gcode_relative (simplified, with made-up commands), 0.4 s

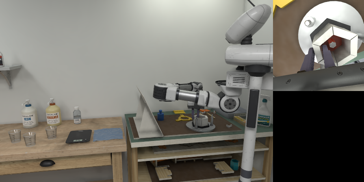R 475 -241 907, 1 0 -100, -92 -38 -1, 22. Base. Camera 89 1214 1416, 50 -84 -21, -86 -51 -3

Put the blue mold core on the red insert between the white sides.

G91 G1 X17.7 Y-1.9 Z47.5 A0.0 B0.0 C0.0 S43.5
